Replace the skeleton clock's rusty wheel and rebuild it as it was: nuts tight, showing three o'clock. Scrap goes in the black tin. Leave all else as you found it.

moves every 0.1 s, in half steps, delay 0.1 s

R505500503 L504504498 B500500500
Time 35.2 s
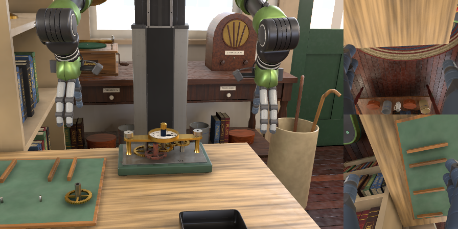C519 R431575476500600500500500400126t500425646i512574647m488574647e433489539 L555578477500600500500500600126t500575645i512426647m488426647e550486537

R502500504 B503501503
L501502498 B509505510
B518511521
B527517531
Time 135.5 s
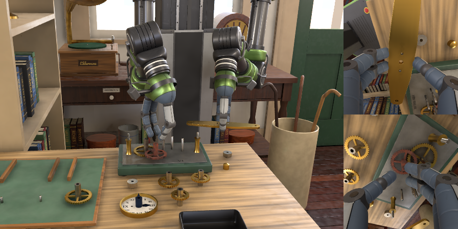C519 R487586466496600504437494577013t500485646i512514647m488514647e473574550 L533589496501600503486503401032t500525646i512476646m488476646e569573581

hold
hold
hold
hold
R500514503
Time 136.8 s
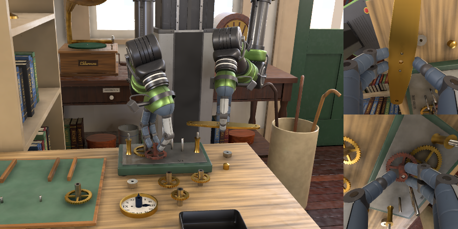C519 R486593466496600505437494577012t500485646i512514647m488514647e473574555 L533589496501600503486503401032t500525646i512476646m488476646e569573581

Rt500505500i500495500m500495500
Rt500505500i500494500m500495500
Rt500501500i500494500m500500499
Rt500502499i500498499m500498499
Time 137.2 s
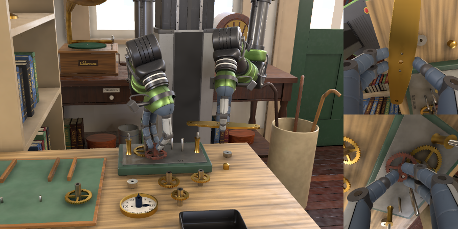C519 R486593466496600505437494577004t500489646i512509648m488510647e472574555 L533589496501600503486503401032t500525646i512476646m488476646e569573581

Rt500506497i500497497m500495498
Rt500505498i500498498m500495499
R502500504i500497498
R502492504i500496499
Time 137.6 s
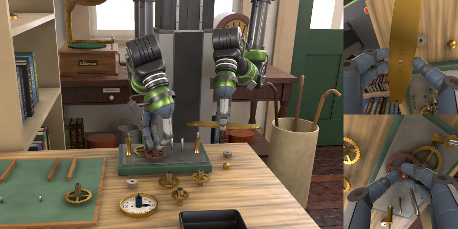C519 R486593466496600505437493577003t500490645i512509647m488510647e472574555 L533589496501600503486503401032t500525646i512476646m488476646e569573581

R500482503
R500466503
R500452503
R500446503
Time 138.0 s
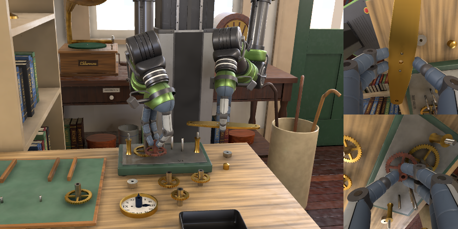C519 R486590467496600505437494577002t500490646i512509647m488509647e473574554 L533589496501600503486503401032t500525646i512476646m488476646e569573581

R502448501m500496498
R500464503t500505498i500496498
Rt500506498m500495498
hold
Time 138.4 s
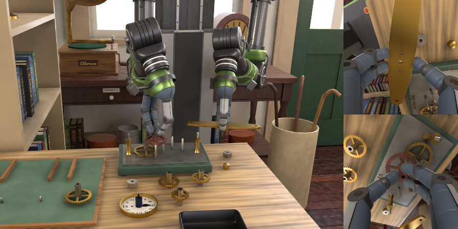C519 R486583467496600505437494577002t500490646i512508647m488509647e473574550 L533589496501600503486503401032t500525646i512476646m488476646e569573581

Ri500496498
hold
hold
R507486487
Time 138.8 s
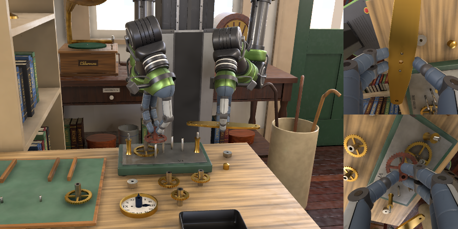C519 R486582467496600505437494577002t500490646i512509647m488509647e473574550 L533589496501600503486503401032t500525646i512476646m488476646e569573581

R514472470
R527472435
R537482404
R546492381
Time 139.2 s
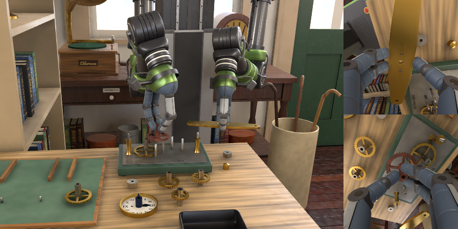C519 R489579461496600505437493577002t500490646i512509646m488509647e474573544 L533589496501600503486503401032t500525646i512476646m488476646e569573581

R550496371
R552498370500500497500
R552498370
R552498370
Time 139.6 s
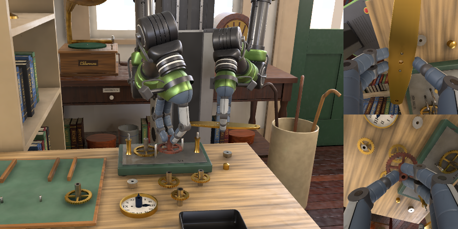C519 R496578440496600506437493577002t500490646i512509646m488509647e477568526 L533589496501600503486503401032t500525646i512476646m488476646e569573581

R550498368
R552500370
R551500367
R551500367
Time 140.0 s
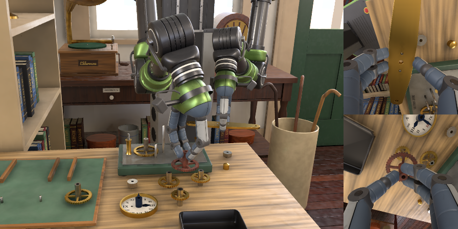C519 R505578419497600506436493577002t500490646i512509646m488509647e481559509 L533589496501600503486503401032t500525646i512476646m488476646e569573581

R552502370498500499500
R547516379
R541534394
R529552425
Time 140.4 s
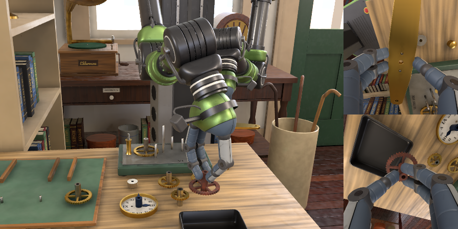C519 R513579398497600507436493577002t500490646i512509646m488509647e486546492 L533589496501600503486503401032t500525646i512476646m488476646e569573581

R517560456 Lt500481493i500515495m500515495
R507548483
hold
hold
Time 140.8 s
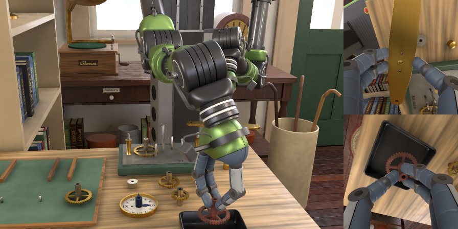C519 R515588390497600507436493577002t500490645i512509646m488509647e488537485 L533589496501600503486503401032t500525645i512476646m488476646e569573581

hold
hold
hold
R500514503
R500528503
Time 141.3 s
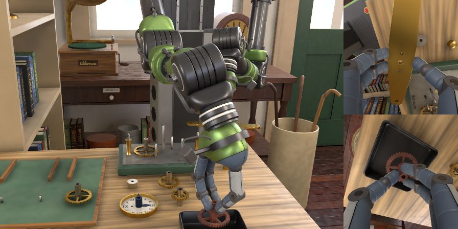C519 R515588390497600506436494577002t500490645i512509646m488509647e488537486 L533589496501600503486503401032t500525645i512476646m488476646e569573581

R500540503
R500544503
R500544503
R500542503
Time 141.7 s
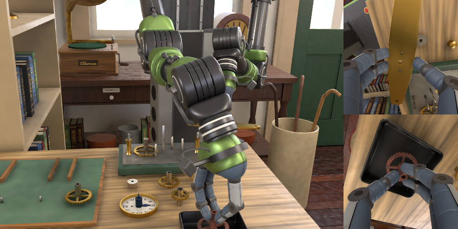C519 R515594390497600506436494577002t500490646i512509646m488509647e488537486 L533589496501600503486503401032t500525645i512476646m488476646e569573581

R500530503
R500520503
hold
R500506503
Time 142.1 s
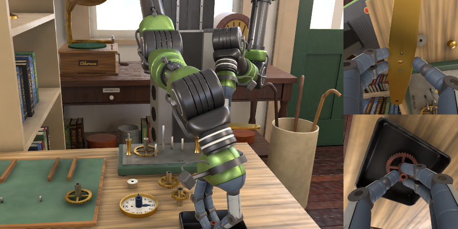C519 R515599390497600506436494577002t500490645i512509646m488509647e488537485 L533589496501600503486503401032t500525645i512476646m488476646e569573581

hold
R502502504
Rt500503498i500498499m500498499
Rt500498500i500502500m500502500
R500500503t500494500i500505500m500505500
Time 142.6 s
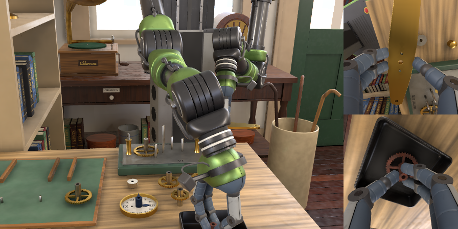C519 R515600390497600506436494577002t500490645i512509647m488509647e488537485 L533589496501600503486503401032t500525645i512476646m488476646e569573581

Rt500494500i500505500m500505500
Ri500505500m500504500
Ri500502500m500502500
hold
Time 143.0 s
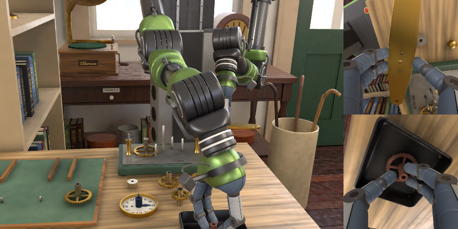C519 R515600390497600506436494577013t500484645i512514646m488515647e488537485 L533589496501600503486503401032t500525645i512476646m488476646e569573581

hold
Rt500501500
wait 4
R500498503m500499500
hold
hold
R495470507
R486446512
R453434528
R419442545
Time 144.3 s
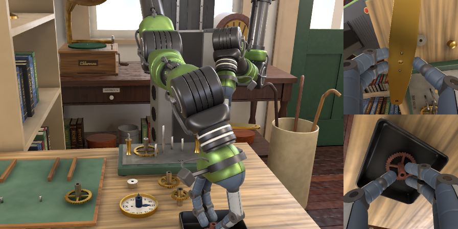C519 R515596391497600506436494577013t500485645i512515646m488514647e487538486 L533589496501600503486503401032t500525645i512476646m488476646e569573581

R386462559
R372480566
R365494568500500503500
R364498570
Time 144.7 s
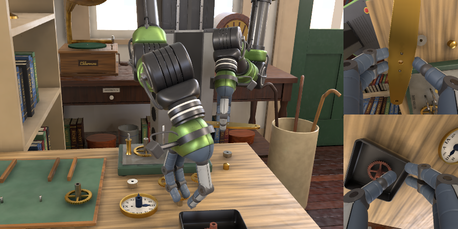C519 R500589398497600505437494577013t500485645i512515646m488514647e480548494 L533589496501600503486503401032t500525645i512476646m488476646e569573581

R364500570
R366500571
R366500571
R364500570
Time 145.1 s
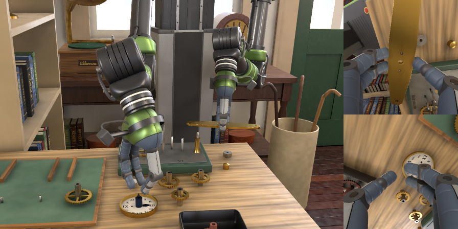C519 R478589408496600505437494577013t500485645i512515646m488514647e471556503 L533589496501600503486503401032t500525645i512476646m488476646e569573581

R364500570
R369502569499500502500
R393516556
R425528540
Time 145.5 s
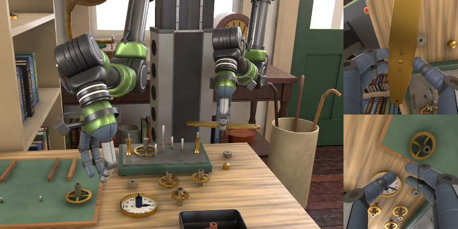C519 R456589419496600505437494577013t500485645i512515646m488514647e463560510 L533589496501600503486503401032t500525645i512476646m488476646e569573581

R459528523
hold
hold
hold
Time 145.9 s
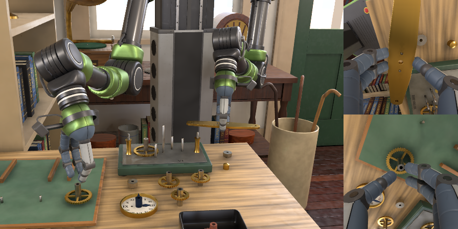C519 R447592424496600505436494577013t500485645i512515646m488514647e460562514 L533589496501600503486503401032t500525645i512476646m488476646e569573581

hold
R502514501
R502526497
R502536497
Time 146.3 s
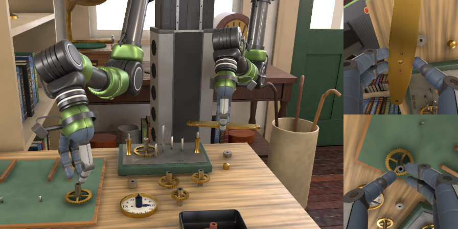C519 R446594424496600505437494577013t500485645i512515646m488514647e460562514 L533589496501600503486503401032t500525645i512476646m488476646e569573581

R501534498
hold
R500512503
R500504503
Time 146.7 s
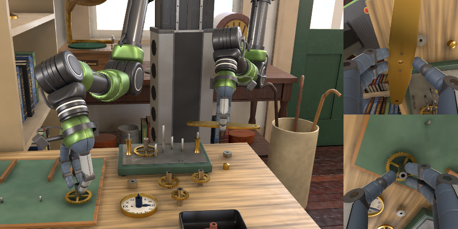C519 R446598423496600505437494577013t500485645i512515646m488514647e460563515 L533589496501600503486503401032t500525645i512476646m488476646e569573581

Rt500504500i500496500m500495500
Ri500495500
Rt500505500i500495500m500494500
Rt500505500i500495500m500494500
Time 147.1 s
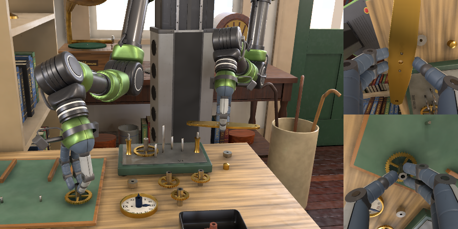C519 R446599423496600505437494577006t500488645i512511647m488510647e460563515 L533589496501600503486503401032t500525645i512476646m488476646e569573581

Rt500499500i500500499m500494500
Rt500503498i500497498m500498498
Rt500506497i500495498m500497498
R500492503t500506498i500496499m500499498
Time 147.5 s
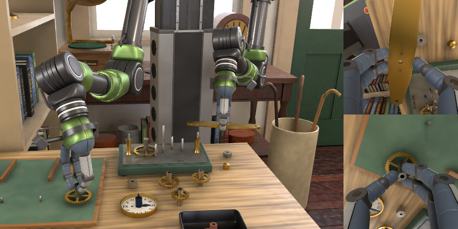C519 R446599423496600505437494577003t500489645i512510646m488507647e460563515 L533589496501600503486503401032t500525645i512476646m488476646e569573581

R500482503t500504499i500497499
R500470503
R500466503i500496499
R502472501
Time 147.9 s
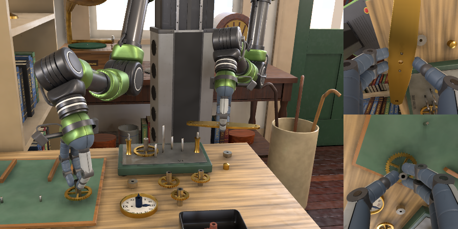C519 R446596423496600505437494577003t500490645i512510647m488508646e460562515 L533589496501600503486503401032t500525645i512476646m488476646e569573581

hold
hold
hold
Ri500496498m500497499
Rt500504498
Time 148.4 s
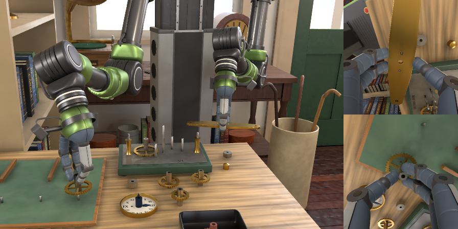C519 R446593423496600505437494577003t500490645i512510647m488508646e460562514 L533589496501600503486503401032t500525645i512476646m488476646e569573581

R502484504
R504460505
R511430515
R527406531
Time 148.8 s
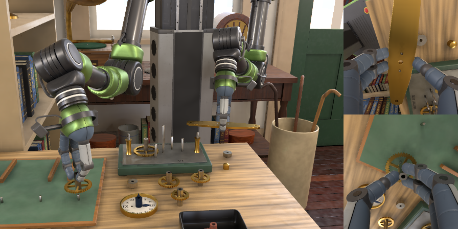C519 R446591423496600505437494577002t500490645i512510646m488508646e460562514 L533589496501600503486503401032t500525645i512476646m488476646e569573581

R548406554
R570426577i500495498
R586454593500500500500
R595478605
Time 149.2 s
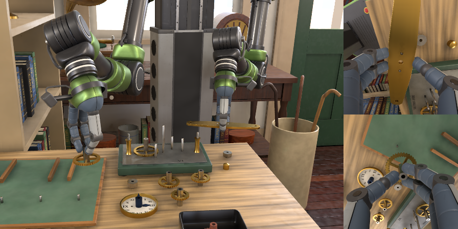C519 R452577429496600504437494577002t500490645i512510646m488508646e462563515 L533589496501600503486503401032t500525645i512476646m488476646e569573581

R598492610500500500500
R600498611500500500500
R600500611
R598500610500500500500
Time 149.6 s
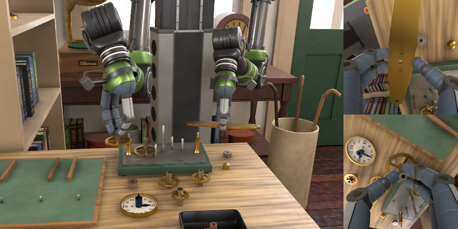C519 R467575446495600503437494577002t500490645i512510646m488508646e468569527 L533589496501600503486503401032t500525645i512476646m488476646e569573581

R593506604500500500500
R582514591
R562524569500500500500
R537528541
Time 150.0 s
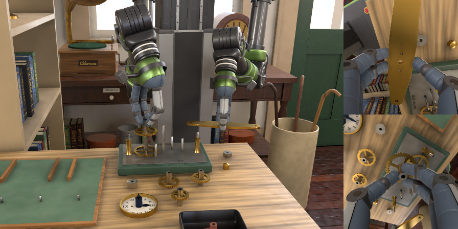C519 R482575462495600503437494577002t500490645i512510646m488508646e473573542 L533589496501600503486503401032t500525645i512476646m488476646e569573581

R515530520
R507528507
R502528504
R500526503
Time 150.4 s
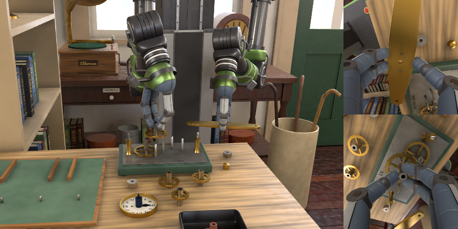C519 R487580467495600503437494577002t500490645i512510646m488508646e473574549 L533589496501600503486503401032t500525645i512476646m488476646e569573581

R500524503
R500524503
R500520503
R500514503
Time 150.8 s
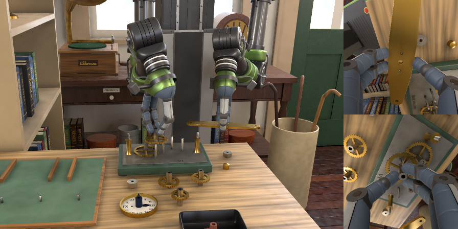C519 R487583467495600503437494577002t500490645i512510646m488508646e473574552 L533589496501600503486503401032t500525645i512476646m488476646e569573581

hold
hold
hold
R500514503
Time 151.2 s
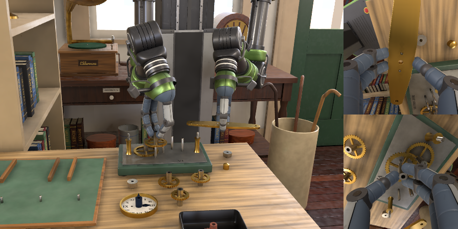C519 R487585467495600503437494577002t500490645i512510646m488508646e473574553 L533589496501600503486503401032t500525645i512476646m488476646e569573581

R500530503
R500542503
R500542503
R500532503
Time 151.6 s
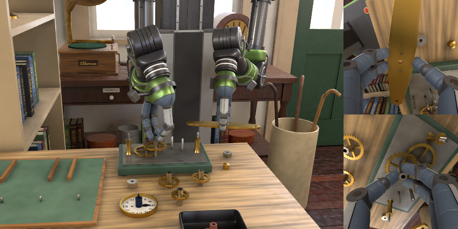C519 R487589467495600503437494577002t500490645i512510646m488508646e473574554 L533589496501600503486503401032t500525645i512476646m488476646e569573581

R500522503i500496499m500498500
Rt500503499m500499500
R502508501
hold
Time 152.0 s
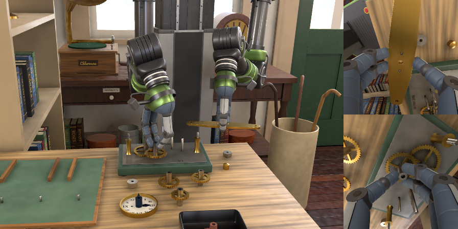C519 R486593467495600503437494577003t500489645i512510646m488508647e472574557 L533589496501600503486503401032t500525645i512476646m488476646e569573581

Rt500502499i500497499
Rt500501500i500499500m500499500
R500500503t500499500i500501500m500501500
Rt500498500i500502500m500502500
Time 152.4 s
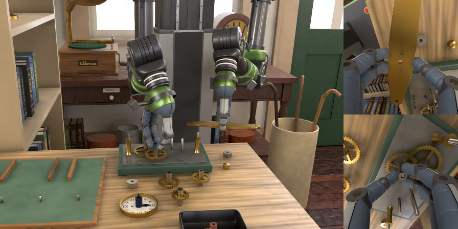C519 R487593467495600503437494577003t500489645i512510647m488508647e472574557 L533589496501600503486503401032t500525645i512476646m488476646e569573581

Rt500497500i500503500m500504500
Rt500497500i500503500
Rt500499500
Rt500499500m500503500
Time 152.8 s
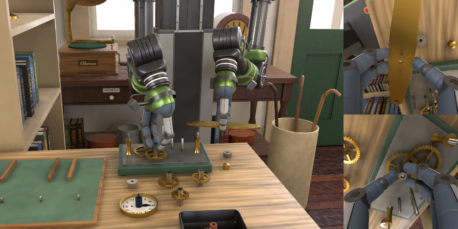C519 R487593467495600503437494577009t500486645i512513647m488511647e472574557 L533589496501600503486503401032t500525645i512476646m488476646e569573581

hold
Rt500499500
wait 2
R500480503
R504460498
R512454469
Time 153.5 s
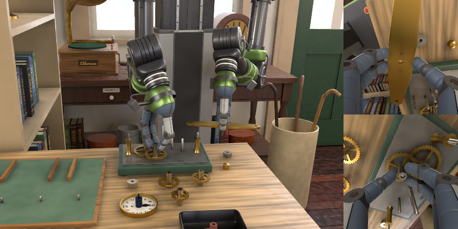C519 R486593467495600503437494577012t500485645i512514647m488514647e472574557 L533589496501600503486503401032t500525645i512476646m488476646e569573581

R524464439
R534480408501500498500
R538494395
R537514396501500498500
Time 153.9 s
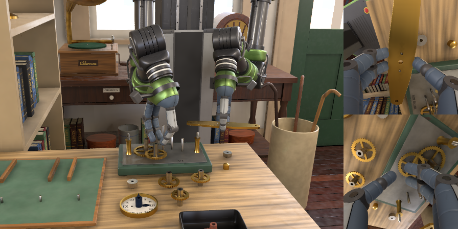C519 R489587459495600503437494577013t500485645i512514647m488514647e474573546 L533589496501600503486503401032t500525645i512476646m488476646e569573581

R532532407501500498500
R524546436
R514550463
R508538486
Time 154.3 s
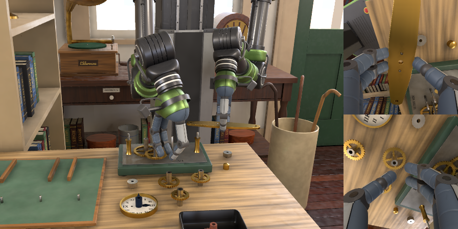C519 R495590444496600505437494577013t500485645i512514647m488514647e476570533 L533589496501600503486503401032t500525645i512476646m488476646e569573581

hold
hold
R500504503500500500500
hold
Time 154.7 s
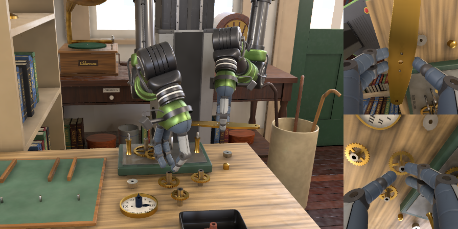C519 R496595442496600504437494577013t500485645i512514647m488514647e476570533 L533589496501600503486503401032t500525645i512476646m488476646e569573581

hold
R500514503
R498526503
R498534503
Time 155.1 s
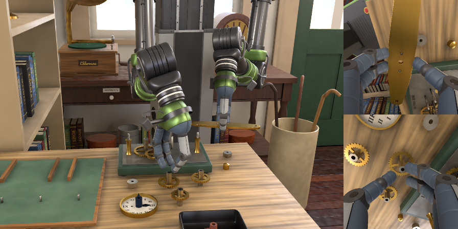C519 R495595442496600505436494577013t500485645i512514647m488514647e476570533 L533589496501600503486503401032t500525645i512476646m488476646e569573581

R499532502
R500522503
hold
hold
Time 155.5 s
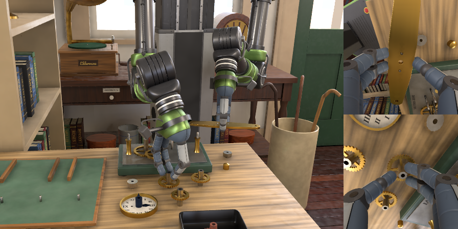C519 R495600442496600505436494577013t500485645i512514647m488514647e475571534 L533589496501600503486503401032t500525645i512476646m488476646e569573581

Rt500504500i500495500m500495500
Rt500505500i500494500m500494500
Ri500494500m500494500
Rt500505500i500494499m500494499
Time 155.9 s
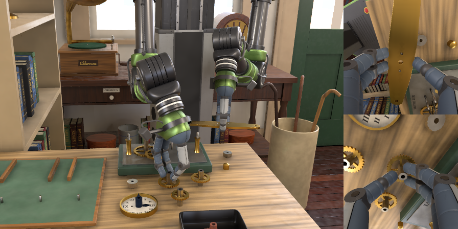C519 R495601442496600505436494577007t500488645i512511647m488511647e475571535 L533589496501600503486503401032t500525645i512476646m488476646e569573581

Rt500502499i500498499m500498499
Rt500505498i500496498m500496498
R502500501t500505497
R502492501t500506498i500495498m500495498
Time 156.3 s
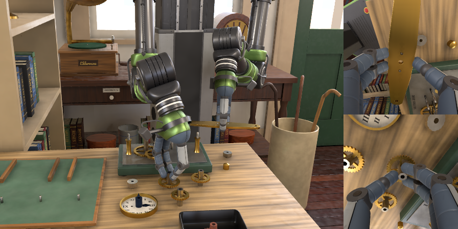C519 R495601442496600505436494577003t500489646i512509647m488509647e475571535 L533589496501600503486503401032t500525645i512476646m488476646e569573581

R502484501
R500472503i500495498
R500466503
R500472503
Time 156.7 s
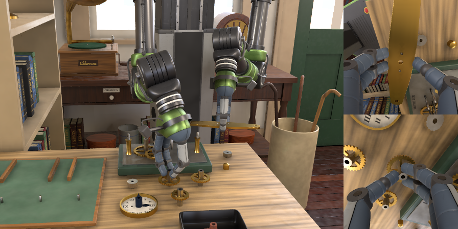C519 R495599442496600505437494577002t500490645i512509647m488508647e476571534 L533589496501600503486503401032t500525645i512476646m488476646e569573581

hold
hold
hold
hold
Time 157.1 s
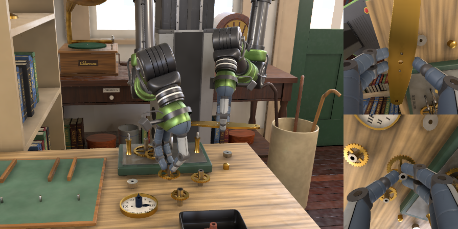C519 R495595442496600505437494577002t500490645i512509647m488508647e476571533 L533589496501600503486503401032t500525645i512476646m488476646e569573581

R500474503
R500446503
R500408503
R500386507
R498374523
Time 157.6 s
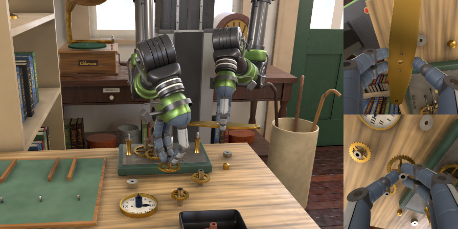C519 R495589442496600505437494577002t500490645i512509647m488508647e476570530 L533589496501600503486503401032t500525645i512476646m488476646e569573581

R496378546
R492402580
R489432608
R484462629501500498500
